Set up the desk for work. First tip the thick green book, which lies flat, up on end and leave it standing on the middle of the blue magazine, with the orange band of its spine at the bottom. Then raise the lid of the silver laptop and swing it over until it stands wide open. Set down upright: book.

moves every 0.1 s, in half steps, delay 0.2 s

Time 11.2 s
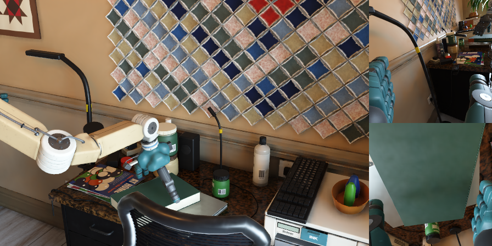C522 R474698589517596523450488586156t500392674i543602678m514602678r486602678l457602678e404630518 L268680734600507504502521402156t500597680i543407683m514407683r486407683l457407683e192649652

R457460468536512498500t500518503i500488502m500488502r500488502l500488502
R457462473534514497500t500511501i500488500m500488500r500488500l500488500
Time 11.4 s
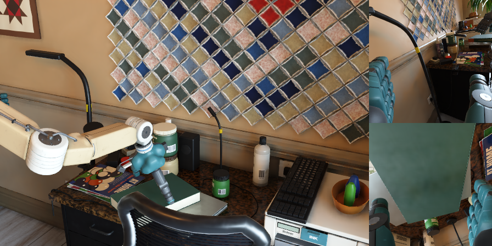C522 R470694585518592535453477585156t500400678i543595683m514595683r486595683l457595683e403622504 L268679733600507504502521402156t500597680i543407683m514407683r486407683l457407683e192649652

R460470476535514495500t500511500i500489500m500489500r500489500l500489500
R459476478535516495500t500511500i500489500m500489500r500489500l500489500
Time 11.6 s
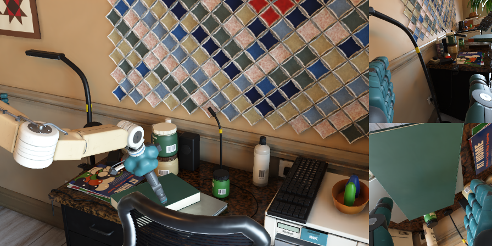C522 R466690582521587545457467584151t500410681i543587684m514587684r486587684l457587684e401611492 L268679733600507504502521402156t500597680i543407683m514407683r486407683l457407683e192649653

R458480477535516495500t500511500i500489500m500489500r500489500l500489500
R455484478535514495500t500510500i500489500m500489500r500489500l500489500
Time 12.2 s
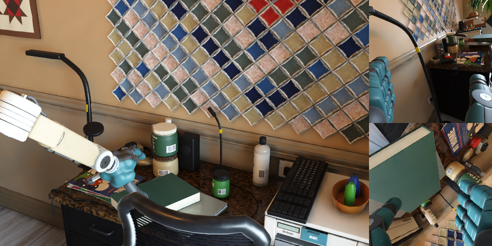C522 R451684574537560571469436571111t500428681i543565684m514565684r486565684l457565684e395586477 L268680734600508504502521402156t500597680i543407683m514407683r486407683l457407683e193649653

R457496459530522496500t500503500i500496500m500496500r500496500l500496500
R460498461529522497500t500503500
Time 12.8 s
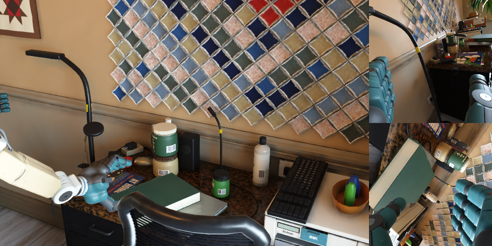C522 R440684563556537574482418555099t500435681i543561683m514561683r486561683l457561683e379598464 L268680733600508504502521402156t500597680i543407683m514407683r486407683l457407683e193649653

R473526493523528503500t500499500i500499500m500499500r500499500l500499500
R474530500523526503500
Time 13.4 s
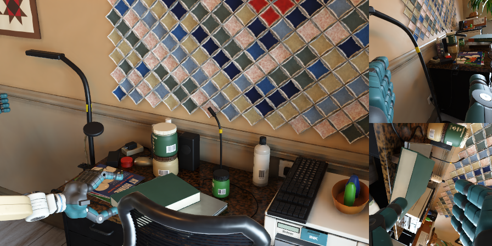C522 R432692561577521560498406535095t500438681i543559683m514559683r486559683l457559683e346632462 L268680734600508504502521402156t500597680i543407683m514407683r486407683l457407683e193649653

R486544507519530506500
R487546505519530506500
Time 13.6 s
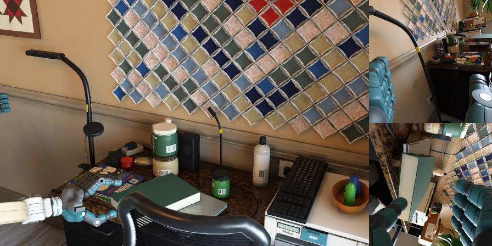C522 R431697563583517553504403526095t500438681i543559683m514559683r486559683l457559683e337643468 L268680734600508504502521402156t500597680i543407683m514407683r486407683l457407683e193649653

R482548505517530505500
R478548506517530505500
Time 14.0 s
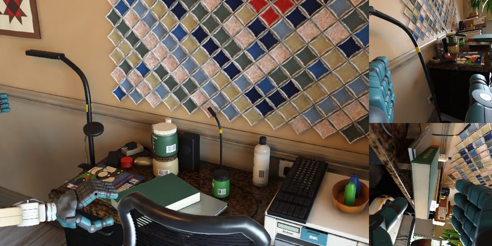C522 R427708564594514532512401509095t500438681i543559683m514559683r486559683l457559683e320660487 L267680734600508504502521402156t500597680i543407683m514407683r486407683l457407683e193649653

R494514499
R499504497502502501500
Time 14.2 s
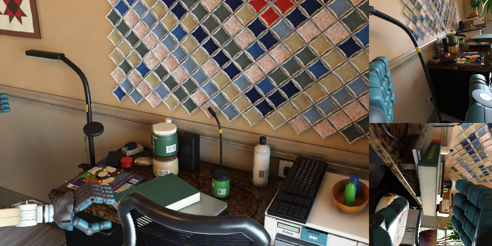C522 R425712565596513526513401504095t500438681i543559683m514559683r486559683l457559683e317663492 L267680734600507504502521402156t500597680i543407683m514407683r486407683l457407683e193649653

hold
hold
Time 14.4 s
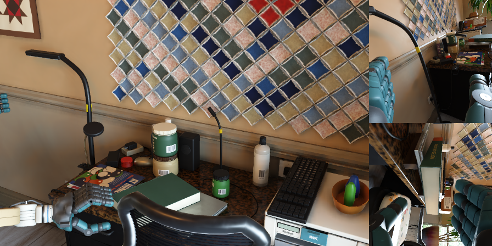C522 R425712565596514525513401504095t500438681i543559683m514559683r486559683l457559683e316663493 L267680734600507504502521402156t500597680i543407683m514407683r486407683l457407683e193649653

hold
hold
R502500496
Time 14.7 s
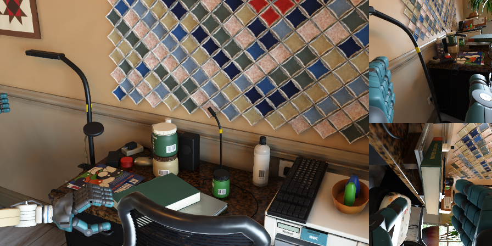C522 R425712565596514525513401503095t500438681i543559683m514559683r486559683l457559683e316663493 L267680734600507504502521402156t500597680i543407683m514407683r486407683l457407683e193649653

R503502497
R503500497
hold
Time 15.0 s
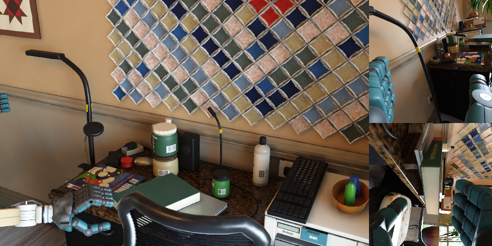C522 R425713565596514525513401503095t500438681i543559683m514559683r486559683l457559683e317663493 L267680734600507504502521402156t500597680i543407683m514407683r486407683l457407683e193649653

hold
hold
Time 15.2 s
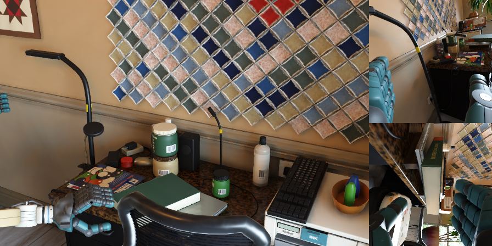C522 R425713565596514525513401503095t500438681i543559683m514559683r486559683l457559683e317663493 L267680734600507504502521402156t500597680i543407683m514407683r486407683l457407683e193649653

R516500503t500503500i500495500m500495500r500495500l500495500
R534500506t500504500
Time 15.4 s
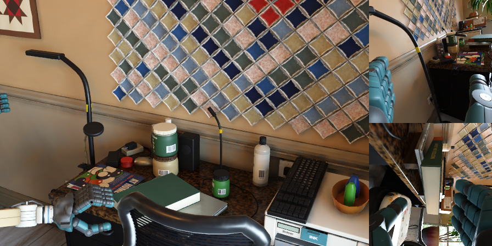C522 R425713565596514525513401503095t500438681i543559683m514559683r486559683l457559683e317663493 L267680734600507504502521402156t500597680i543407683m514407683r486407683l457407683e193649653

R554498512i500495500m500495500r500495500l500495500
R564500514t500504500i500495500m500495500r500495500l500495500
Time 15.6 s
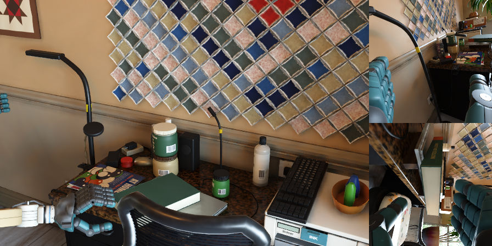C522 R427713565596514525513401503092t500439681i543557683m514557683r486557683l457557683e318663493 L267680734600507504502521402156t500597680i543407683m514407683r486407683l457407683e193649653

R565498515t500504500i500495500m500495500r500495500l500495500
R558498512t500504500i500495500m500495500r500495500l500495500
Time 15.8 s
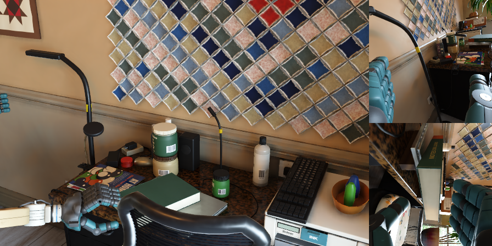C522 R434713567596513525513401503088t500441681i543554683m514554683r486554683l457554683e324664493 L267680734600507504502521402156t500597680i543407683m514407683r486407683l457407683e193649653

R544498510t500504500i500495500m500495500r500495500l500495500
R528498506t500504500i500495500m500495500r500495500l500495500
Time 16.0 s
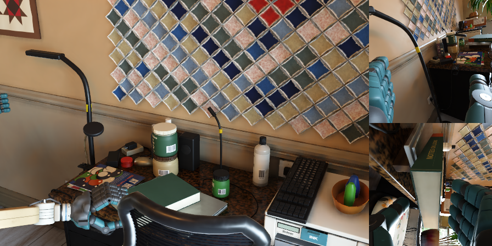C522 R441713569596513525513401503083t500443681i543551683m514551683r486551683l457551683e331665495 L268680734600507504502521402156t500597680i543407683m514407683r486407683l457407683e193649653

R513498501t500504500i500495500m500495500r500495500l500495500
Rt500504500i500495500m500495500r500495500l500495500
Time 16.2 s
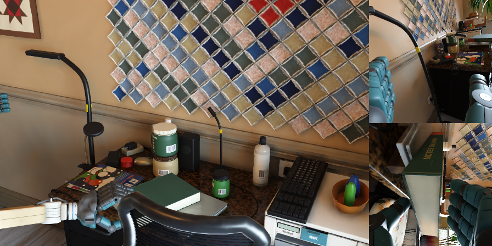C522 R445713570596513525513401503078t500444681i543549684m514549684r486549684l457549684e336665496 L268680734600508504502521402156t500597680i543407683m514407683r486407683l457407683e193649653

Rt500504500i500495500m500495500r500495500l500495500
Rt500505500i500495500m500495500r500495500l500495500
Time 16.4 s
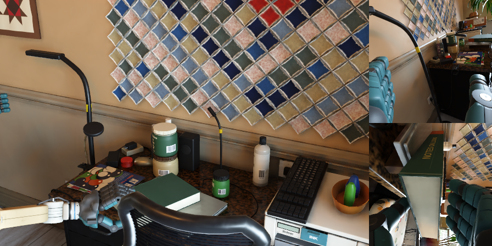C522 R446713570596514525513401503074t500446681i543546684m514546684r486546684l457546684e338665497 L267680734600507504502521402156t500597680i543407683m514407683r486407683l457407683e193649653

R501498498i500495500m500495500r500495500l500495500
Rt500505500i500495500m500495500r500495500l500495500
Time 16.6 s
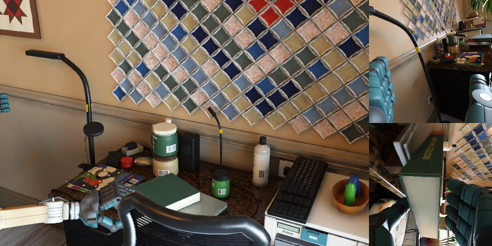C522 R446713570596514525513401503069t500448681i543543684m514543684r486543684l457543684e338665497 L267680734600507504502521402156t500597680i543407683m514407683r486407683l457407683e193649653

Rt500505500i500495500m500495500r500495500l500495500
Rt500505500i500495500m500495500r500495500l500495500
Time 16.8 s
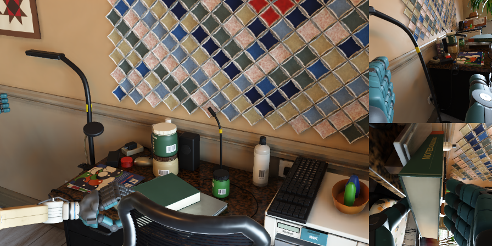C522 R446713570596514525513401503064t500450681i543540684m514540684r486540684l457540684e338665497 L267680734600507504502521402156t500597680i543407683m514407683r486407683l457407683e193649653

Rt500505500i500495500m500495500r500495500l500495500
Rt500506500i500495500m500495500r500495500l500495500
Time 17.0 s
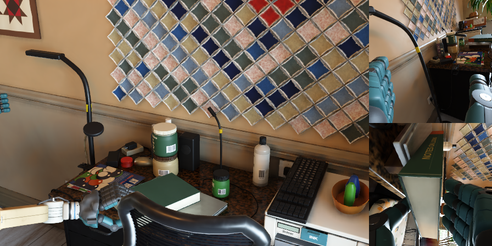C522 R446713570596514525513401503059t500453681i543537684m514537684r486537684l457537684e338665497 L267680734600507504502521402156t500597680i543407683m514407683r486407683l457407683e193649653

Ri500495500m500495500r500495500l500495500
Rt500506500i500495500m500495500r500495500l500495500
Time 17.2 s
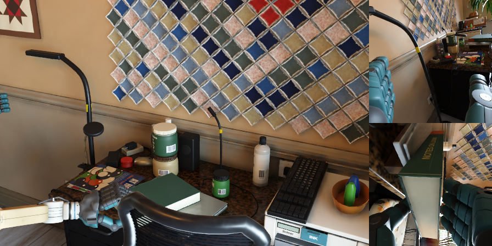C522 R446713570596514525513401503052t500456681i543534684m514534684r486534684l457534684e338665497 L267680734600507504502521402156t500597680i543407683m514407683r486407683l457407683e193649653

Rt500506499i500495500m500495500r500495500l500495500
Rt500506499i500495500m500495500r500495500l500499500
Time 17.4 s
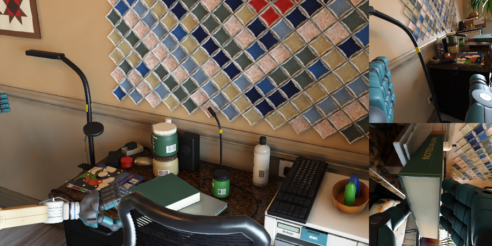C522 R446713570596514525513401503048t500458681i543531684m514531684r486531684l457531684e338665497 L267680734600507504502521402156t500597680i543407683m514407683r486407683l457407683e193649653

Rt500506500i500500499m500500499r500501500
Rt500505500i500501500m500501500r500501500
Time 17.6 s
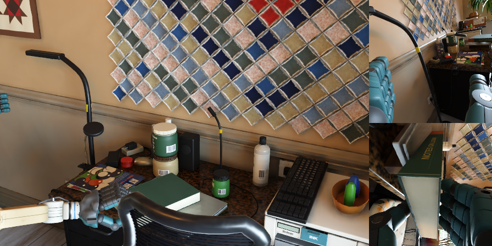C522 R446713570596513525513401503042t500461680i543529684m514529684r486529684l457529684e338665497 L267680734600507504502521402156t500597680i543407683m514407683r486407683l457407683e193649653

R499498497499500502500t500507499i500496499m500496499r500496499l500496499
R501488498497500503500t500513496i500491498m500491498r500491498l500491498
R503476499496500505500t500519494i500488497m500488497r500488497l500488497
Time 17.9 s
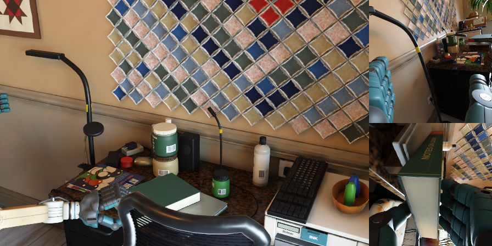C522 R446713570596514525513401503041t500463681i543530684m514530684r486530684l457530684e338665497 L267680734600507504502521402156t500597680i543407683m514407683r486407683l457407683e193649653

R506454502492500508500t500520493i500491497m500491497r500491497l500491497
R508432508486500512500t500522493i500493498m500493498r500493498l500493498
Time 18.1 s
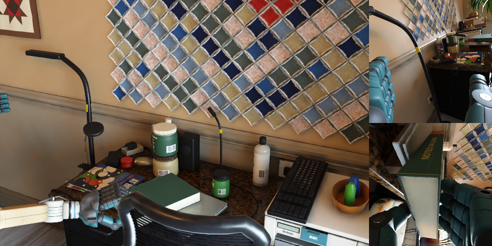C522 R446713570596515525514401504039t500463681i543528684m514528684r486528684l457528684e338665496 L268680734600507504502521402156t500597680i543407683m514407683r486407683l457407683e193649653

R512412512483498514500i500494498m500494498r500494498l500494498
R517406516480498515500t500521494
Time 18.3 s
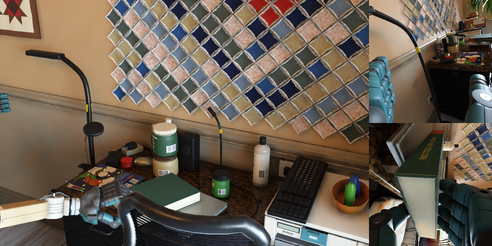C522 R447709570595519524518402507038t500462680i543526683m514526683r486526683l457526683e339664494 L268680734600508504502521402156t500597680i543407683m514407683r486407683l457407683e193649653

R523404523479498517500
R528408527479498517500
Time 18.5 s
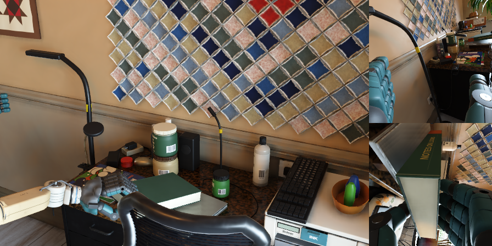C522 R448701571594526523524404513037t500463680i543526683m514526683r486526683l457526683e344660489 L268680734600508504502521402156t500597680i543407683m514407683r486407683l457407683e193649653

R533408529480496515500
R539414532480496515500
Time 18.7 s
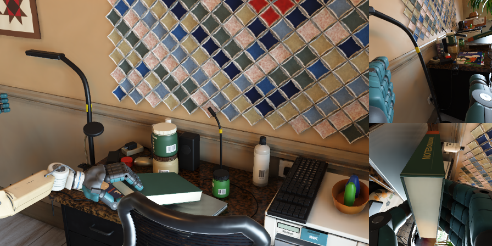C522 R451692573591535521531407521037t500463680i543526683m514526683r486526683l457526683e354655487 L268680734600507504502521402156t500597680i543407683m514407683r486407683l457407683e193649653

R544418534479496517500
R549420538481498520500
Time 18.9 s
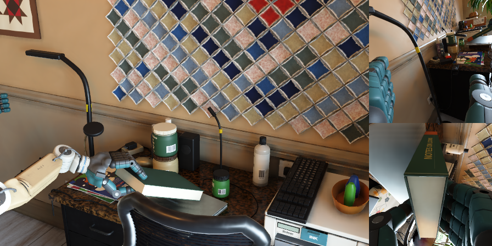C522 R454684576588544519538412528037t500464679i543526683m514527683r486526683l457526683e368649487 L268680734600508504502521402156t500597680i543407683m514407683r486407683l457407683e193649653

R552424540480498522500
R555428539479498524500
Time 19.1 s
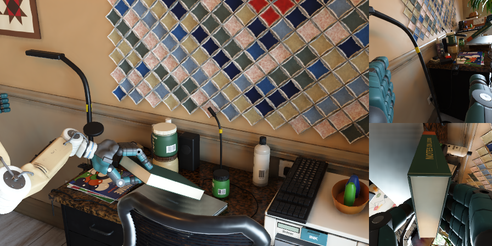C522 R459677580584552516544418535037t500464679i543527683m514527683r486527683l457527683e382640490 L268680734600508504502521402156t500597680i543407683m514407683r486407683l457407683e193649653

R560432539479496524500
R558436536479492524500
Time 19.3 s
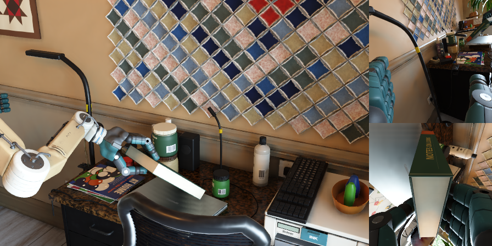C522 R466669585577563511553427543037t500464679i543527683m514527683r486527683l457527683e398627500 L268680734600508504502521402156t500597680i543407683m514407683r486407683l457407683e192649653

R552440531481486520500
R545444528484480517500
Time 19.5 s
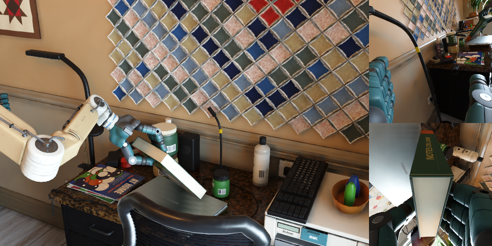C522 R471664589572570507558435548037t500464679i543527683m514527683r486527683l457527683e402625504 L268680734600508504502521402156t500597680i543407683m514407683r486407683l457407683e192649653

R536450522486476513500
R529454519485472509500
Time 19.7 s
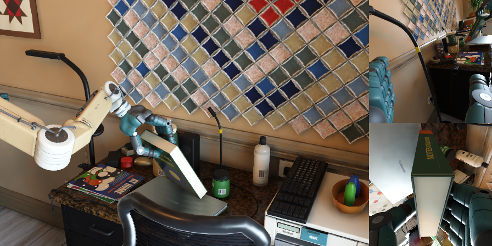C522 R477660593564577505562445556037t500464679i543527683m514527683r486527683l457527683e407621512 L268680734600508504502521402156t500597680i543407683m514407683r486407683l457407683e192649652

R521460518487468505500
R516464518490466502500
